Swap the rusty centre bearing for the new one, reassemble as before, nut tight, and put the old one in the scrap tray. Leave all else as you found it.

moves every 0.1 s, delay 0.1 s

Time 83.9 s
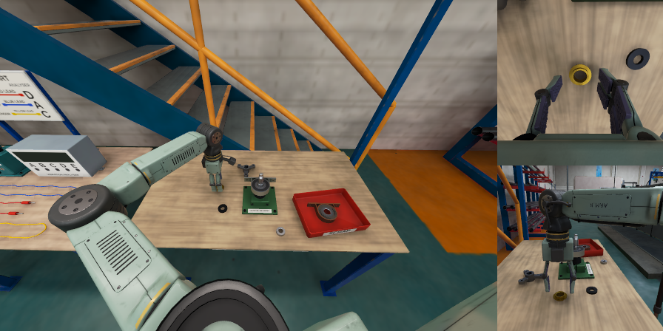C542 R464640377500600500497500400062e417577300

R500511500500500500472
R500506500
hold
R500501500
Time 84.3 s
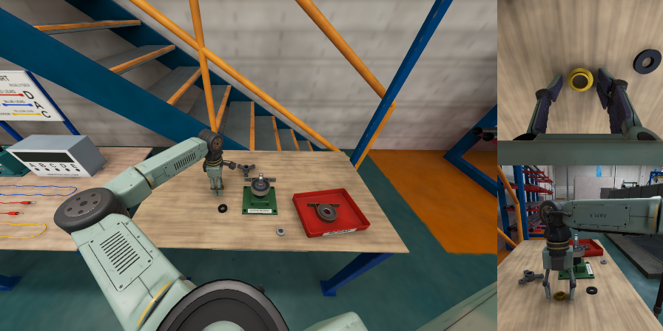C542 R464645377500600500497500400057e417579300

hold
hold
hold
hold
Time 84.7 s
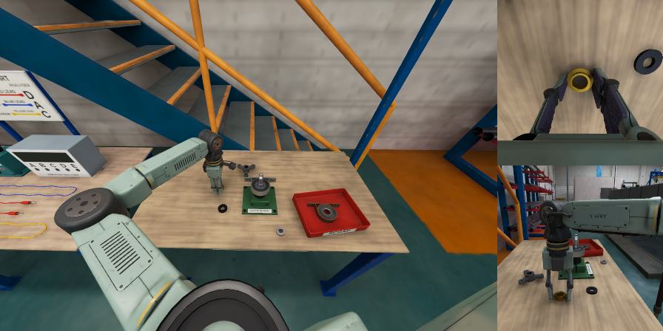C542 R464645377500600500497500400043e418579300

R500489500e499498499
R501476500
R503461499
R506452498
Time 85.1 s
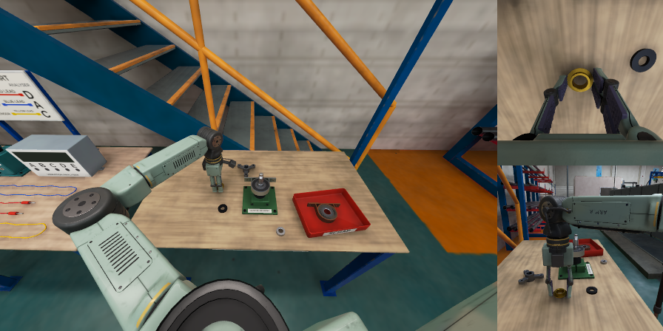C542 R464640377500600500497500400043e417578300

R511447497
R515448495
R521452492
R527455490
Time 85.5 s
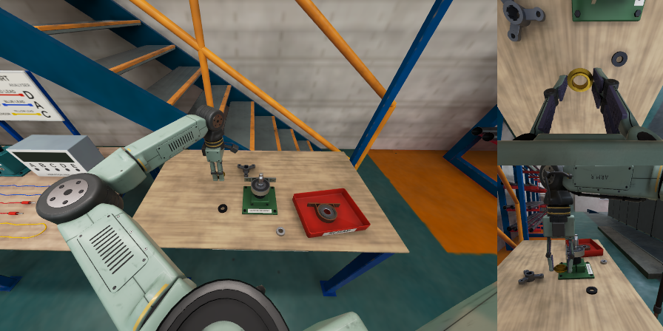C542 R468620376500600500497500400043e419567301

R535461488500500500500
R540469486
R544479485
R547485484
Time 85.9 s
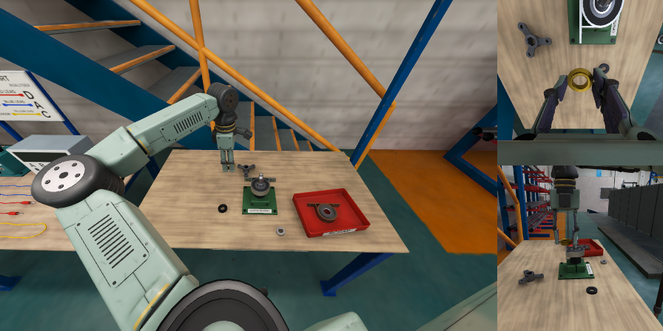C542 R482603371500600500497500400043e423558304

R545493484
R539499486
R532503489
R526504491
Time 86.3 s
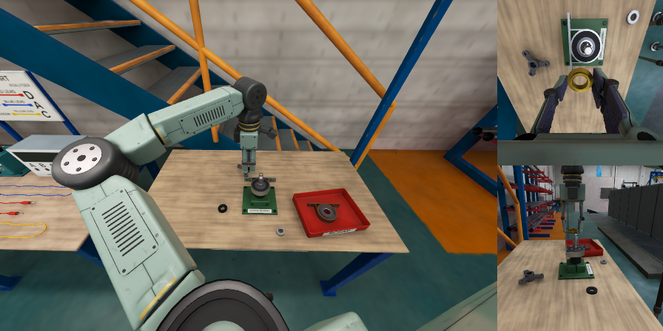C542 R502600364500600500497500400043e432553311

R519503494
R513503496
hold
R501501499
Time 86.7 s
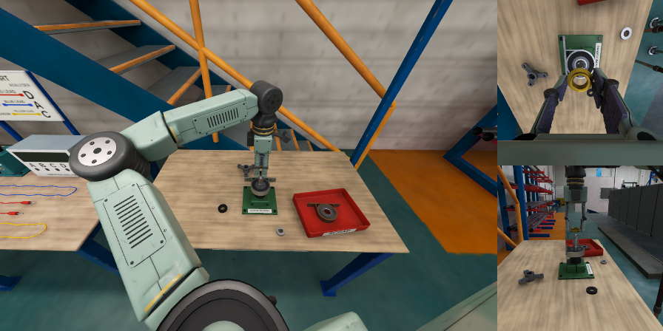C542 R510601361500600500497500400043e434553313

hold
R500499500
hold
hold
R500510500
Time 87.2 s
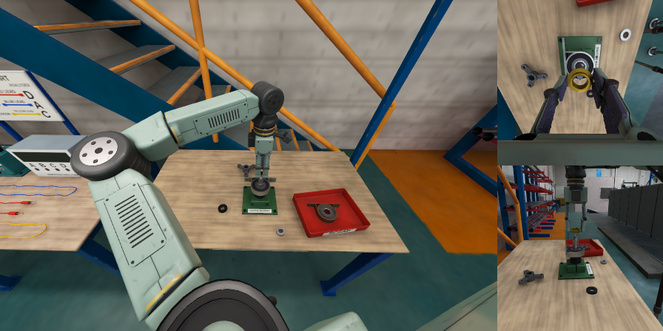C542 R510601361500600500497500400043e434553313

R501520500
R501526500
R500526500e496516502
R499521499
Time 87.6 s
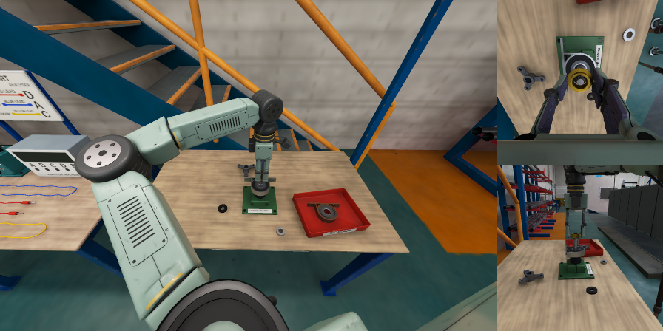C542 R510608361500600500497500400043e434556314

R500514500
R500507500
hold
hold
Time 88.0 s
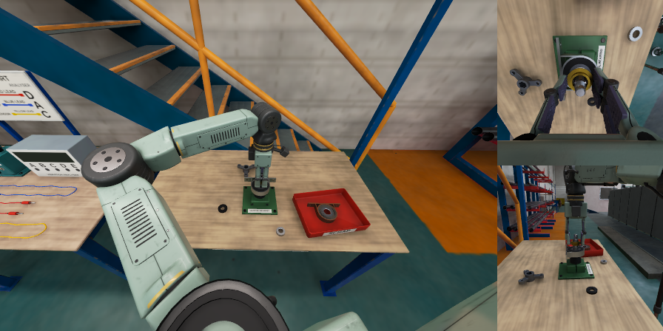C542 R510615361500600500497500400043e433560315

hold
R500501500
R500503500
R500505500
R500506500
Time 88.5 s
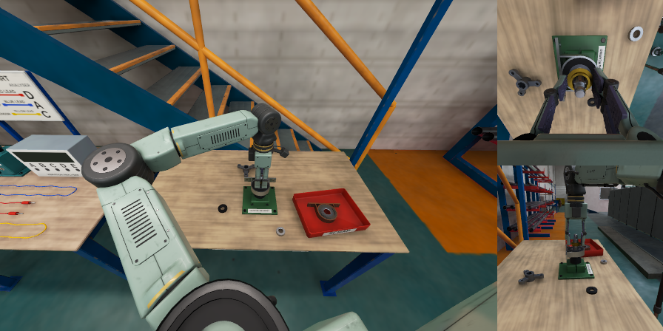C542 R510616361500600500497500400043e433561315

R500506500
R500506500
R500505500
R500505500
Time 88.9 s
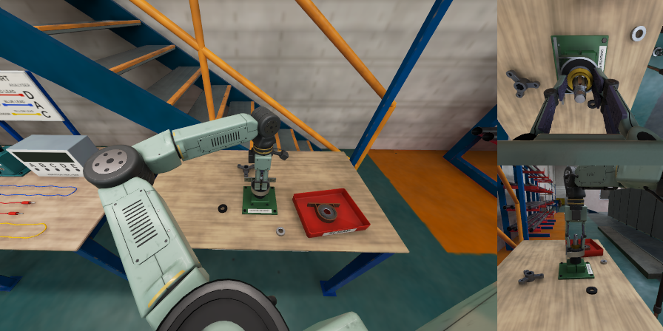C542 R510618361500600500497500400043e432562315

R500504500
hold
hold
R500501500500500500510
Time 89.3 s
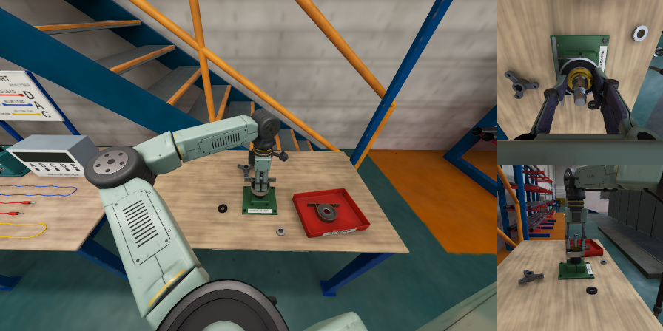C542 R510619361500600500497500400043e432563315

R500501500500500500508
hold
hold
R500498500500500500507
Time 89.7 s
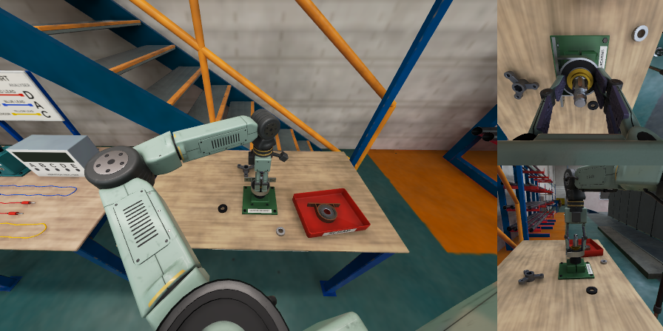C542 R510620361500600500497500400051e432563315

R500489500
R500480500
R500472500
R500469500
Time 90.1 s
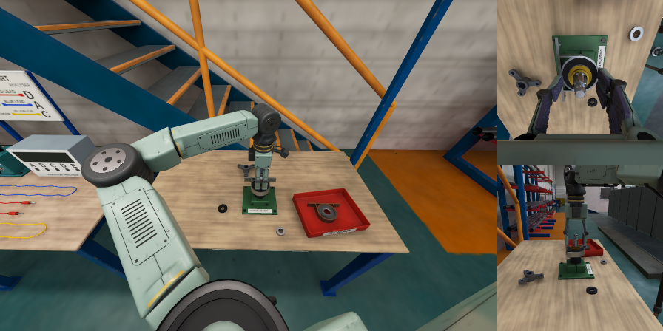C542 R510614361500600500497500400058e433561315

R500471500
R500476501500499500500
R497482508500497500500
R494486518500494500497
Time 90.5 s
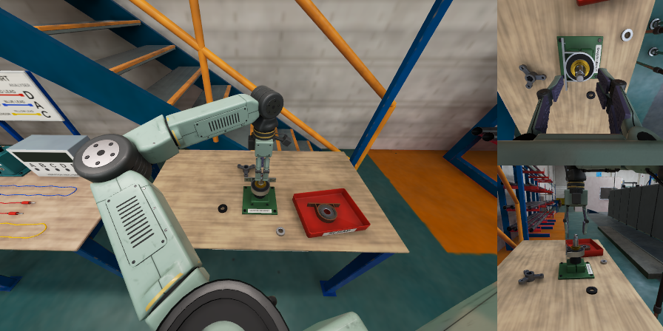C542 R509602362500600500499500400058e434554314

R490493531500490501500
R487498542500486501500
R484504549500484500500
R484510551501483500497
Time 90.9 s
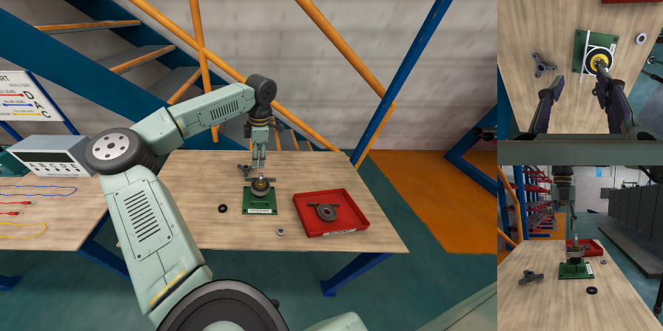C542 R505600376500600500514500401055e437553316

R484516548501484500500
R485521546501485500500
R486528543501486500500
R488534537501487500500
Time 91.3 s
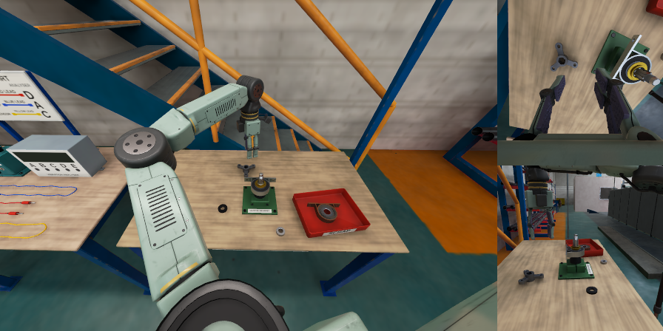C542 R498608397500600499538499408052e447558324

R491536528501490501500
R494536519501494501500
R497533511501497500500
R498528505
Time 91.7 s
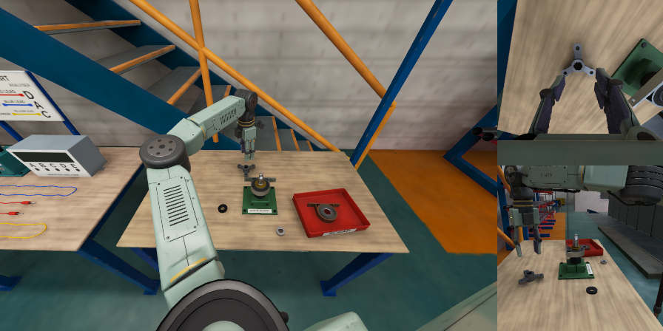C542 R495621406500600499547499412052e450564328

R500520501
R500514500
R500507500501500500500
hold
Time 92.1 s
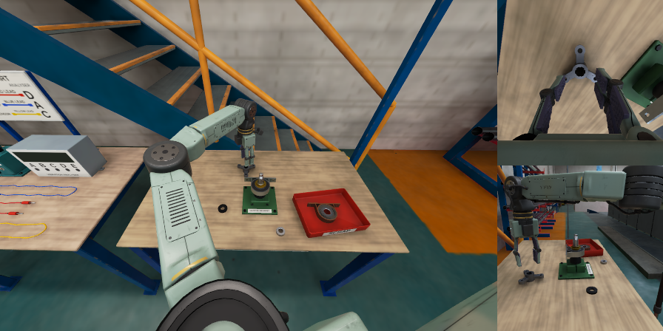C542 R495629407500600500548500412052e450569328

hold
hold
hold
R500508500
R500517500500499500500
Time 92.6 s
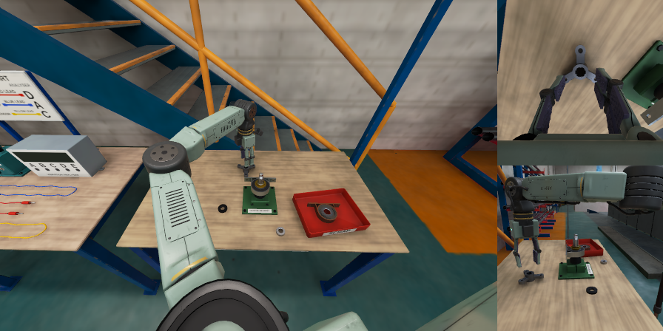C542 R495629407500600500548500412052e449569328

R500522500
R500520500
R500516499
R500512499
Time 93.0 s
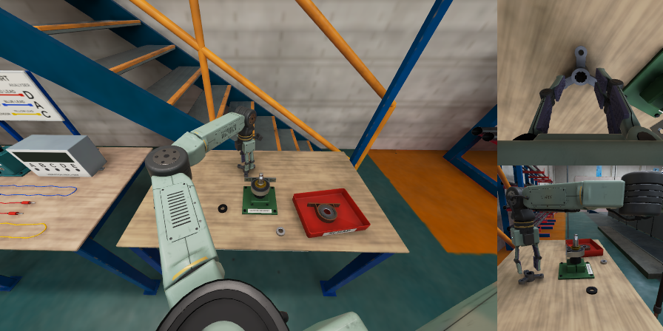C542 R495637407500600500549500413052e449572328

R500506500
hold
hold
R501500500500500500469
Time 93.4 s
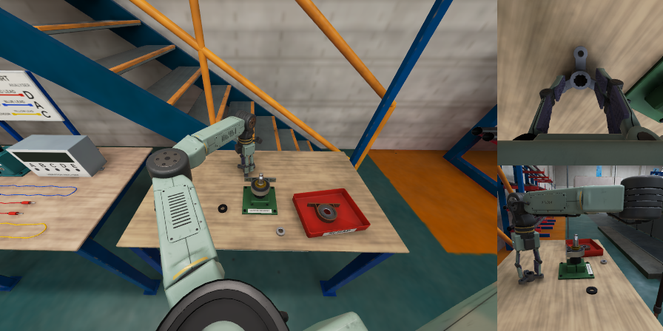C542 R495640406500600500549500413052e449574328

hold
R500501500
hold
hold
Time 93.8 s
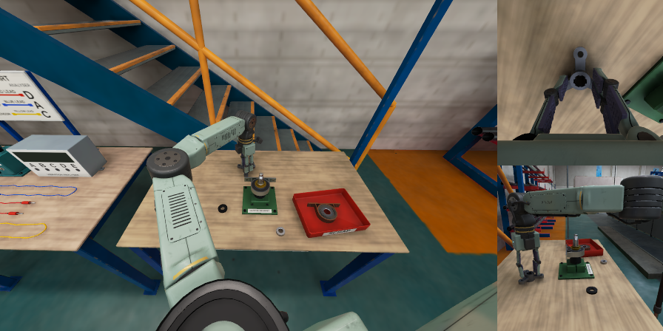C542 R495640406500600500549500413034e449574328

hold
hold
hold
hold
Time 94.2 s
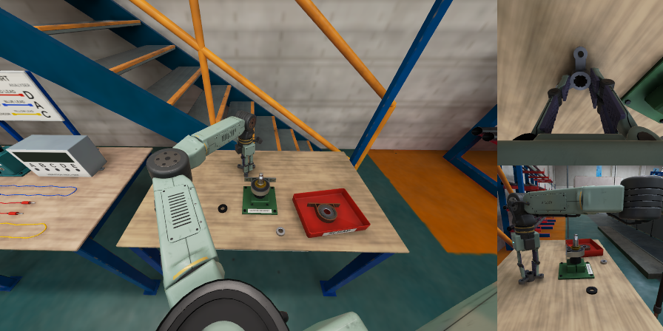C542 R495640406500600500549500413034e449574328

hold
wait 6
R500489500
R500476499
R501459497
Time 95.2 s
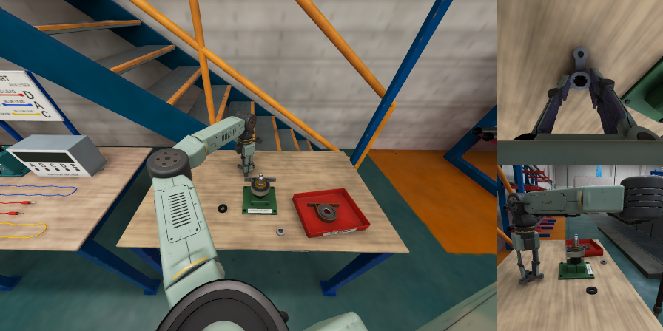C542 R495639406500600500549500413033e449574328

R502449494
R504445490
R505446485
R507450479
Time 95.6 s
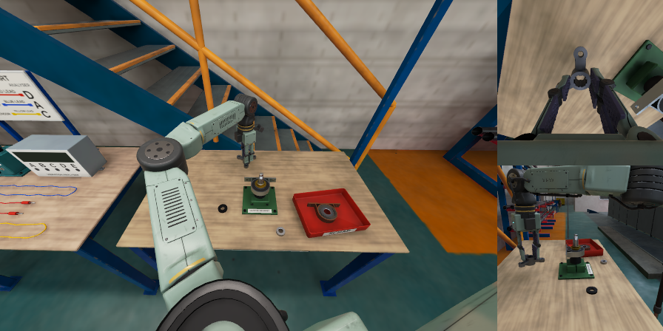C542 R495621404500600500549500413033e448564327

R509454473
R512460466
R513467460e487484486
R515475455
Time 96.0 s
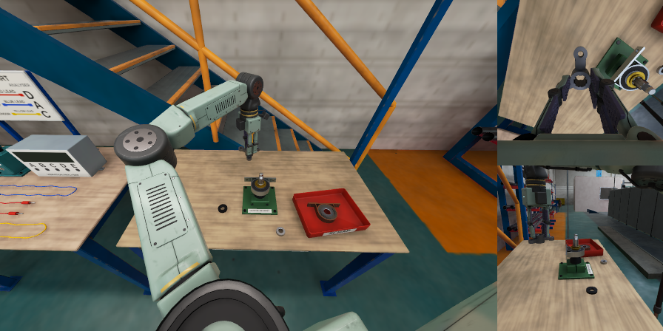C542 R499602393500600501549501413033e445554322

R515484453
R514492455499500500500
R513498460
R511501467
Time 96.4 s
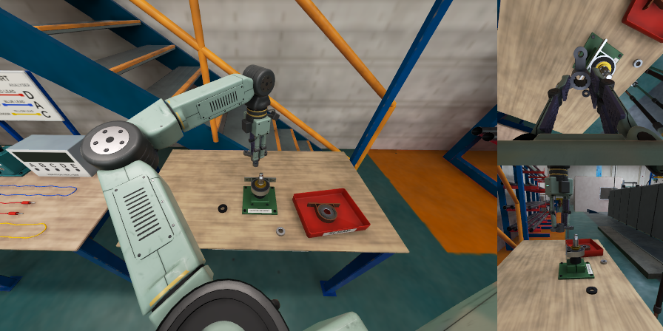C542 R505595374500600501549501413033e438549315

R509502474
R507503481
R504503487
R502501493
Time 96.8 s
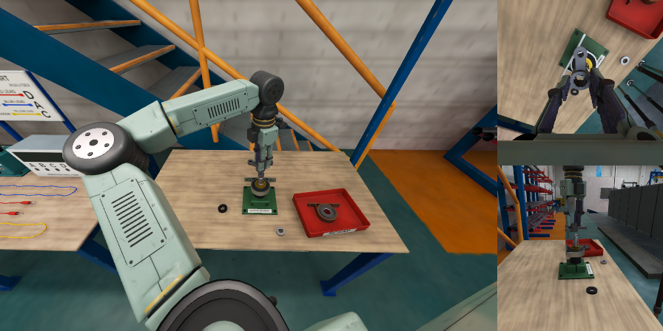C542 R509596362500600500549500413033e435548312

hold
hold
hold
R500506500500501500500
